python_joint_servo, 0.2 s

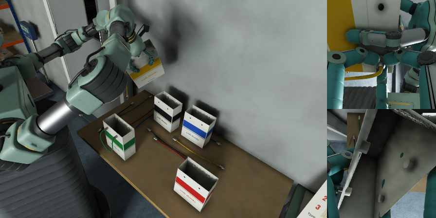R joints 130 18 -101 85 -95 87 -40, 560 -6 1334, 41 22 -88, -8 -96 -28, 67, tips 0 -46 147, 33 23 146, -27 28 145. L joints 86 39 -54 93 -72 71 -49, 516 36 1361, 3 -96 -28, 8 -28 96, 7, tips 0 11 131, 10 -6 131, -10 -5 131. Torso joints 450. Base. Camera 227 -730 1801, 40 62 -68, 87 -49 6
right.servo_j([2.268, 0.306, -1.767, 1.477, -1.662, 1.520, -0.702])
right.gripper.move(0.067)
right.move_thumb(0.000, -0.046, 0.147)
right.move_index(0.033, 0.023, 0.146)
right.move_middle(-0.027, 0.028, 0.145)
left.servo_j([1.510, 0.679, -0.935, 1.626, -1.248, 1.245, -0.855])
left.gripper.move(0.007)
left.move_thumb(0.000, 0.011, 0.131)
left.move_index(0.010, -0.006, 0.131)
left.move_middle(-0.010, -0.005, 0.131)
torso.move(0.450)
base.move(0.000, 0.000, 0.000)

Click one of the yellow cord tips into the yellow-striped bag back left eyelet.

right.servo_j([2.275, 0.289, -1.769, 1.469, -1.662, 1.527, -0.687])
right.gripper.move(0.052)
right.move_thumb(0.000, -0.038, 0.146)
right.move_index(0.027, 0.014, 0.145)
right.move_middle(-0.025, 0.012, 0.143)
left.servo_j([1.508, 0.667, -0.941, 1.628, -1.253, 1.235, -0.847])
left.gripper.move(0.006)
left.move_thumb(0.000, -0.006, 0.118)
left.move_index(-0.012, 0.007, 0.110)
left.move_middle(0.012, 0.007, 0.110)
